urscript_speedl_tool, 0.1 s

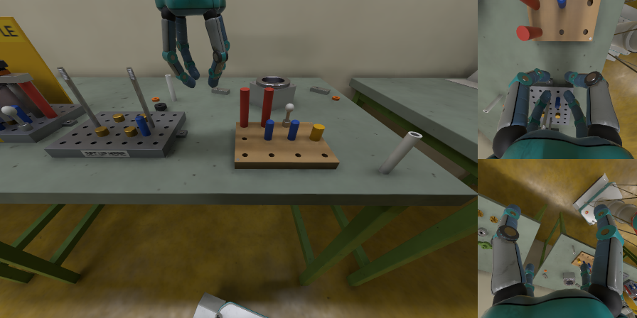R 491 -165 5, 1 100 -1, -95 1 31, 126, tips 0 -73 123, 72 0 123, 0 72 123, -72 0 123. L -58 69 287, 1 100 8, 70 5 -71, 35, tips 0 24 123, 24 0 123, 0 -24 123, -24 0 123. Base. Camera 1031, 0 66 75, 100 0 0

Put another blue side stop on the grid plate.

speedl(in_tool([0.000, 0.000, 0.000, 0.00, 0.00, 0.00]), a=5) # right
rq_move(0) # right
set_thumb([0.000, 0.000, 0.000]) # right
set_index([0.000, 0.000, 0.000]) # right
set_middle([0.000, 0.000, 0.000]) # right
set_ring([0.000, 0.000, 0.000]) # right
speedl(in_tool([0.147, 0.153, 0.065, -0.11, -0.07, -0.01]), a=5) # left
rq_move(185) # left
set_thumb([0.000, 0.000, 0.000]) # left
set_index([0.000, 0.000, 0.000]) # left
set_middle([0.000, 0.000, 0.000]) # left
set_ring([0.000, 0.000, 0.000]) # left
set_base([0.000, 0.000, 0.00])
